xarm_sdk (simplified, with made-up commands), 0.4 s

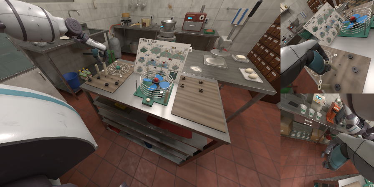R 620 -439 285, 0 0 -100, -100 9 0, 36, tips 21 30 153, 30 86 155, 6 86 155. L 498 740 161, 0 1 -100, -96 28 0, 3, tips 22 -42 153, 24 -76 155, 9 -56 79. Base. Head 45 45. Camera 215 58 496, 50 50 -70, 71 -71 0
right.set_servo_cartesian([619.6, -438.5, 284.7, -179.9, 0.1, -95.0])
right.set_gripper_position(254)
right.move_thumb(21.4, 29.9, 152.9)
right.move_index(29.9, 85.7, 154.9)
right.move_middle(5.7, 85.8, 154.7)
left.set_servo_cartesian([497.6, 739.7, 160.7, 179.7, 0.3, -106.0])
left.set_gripper_position(24)
left.move_thumb(22.0, -41.9, 152.5)
left.move_index(24.4, -75.8, 154.5)
left.move_middle(8.7, -55.7, 78.5)
base.move(0.0, 0.0, 0.0)
head.move(44.9, 44.7)

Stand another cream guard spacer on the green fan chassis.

right.set_servo_cartesian([619.7, -439.2, 284.4, -179.9, 0.2, -95.0])
right.move_thumb(20.7, 30.2, 153.0)
right.move_index(30.0, 85.8, 155.0)
right.move_middle(5.6, 85.6, 154.7)
left.set_servo_cartesian([509.0, 653.5, 189.2, 180.2, 0.2, -88.7])
left.set_gripper_position(0)
left.move_thumb(23.0, -57.8, 147.5)
left.move_index(26.7, -60.0, 149.3)
left.move_middle(8.7, -55.8, 78.1)
base.move(0.0, 0.1, 0.0)
head.move(44.8, 44.7)
